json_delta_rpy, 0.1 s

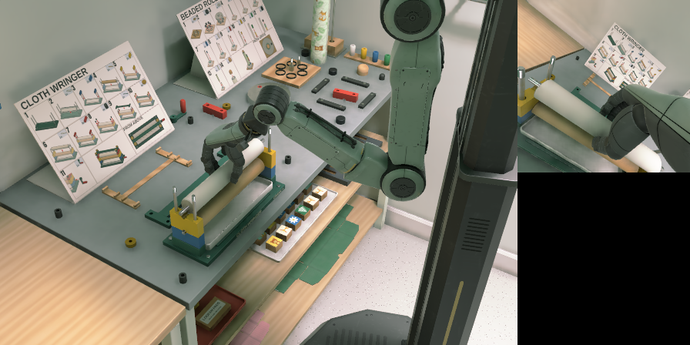R 468 -10 140, 0 0 -100, 93 -36 0, 36, tips 20 29 148, 30 84 150, 8 84 150, -13 51 67. Base. Camera 112 1189 1119, 17 -77 -62, -98 -22 0

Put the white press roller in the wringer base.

{"arm": {"position": {"x": -0.4, "y": -0.3, "z": -2.0}, "grip": 0.19}}
